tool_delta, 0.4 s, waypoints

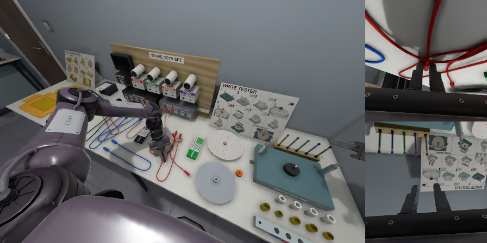R 532 345 230, 12 61 78, -99 0 16, 26. L -105 641 328, 23 79 -56, 92 1 39, 11. Base. Head 24 46. Camera 660, 0 72 69, 100 0 0

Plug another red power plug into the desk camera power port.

R500500501 L489483472491500490489 B500500500
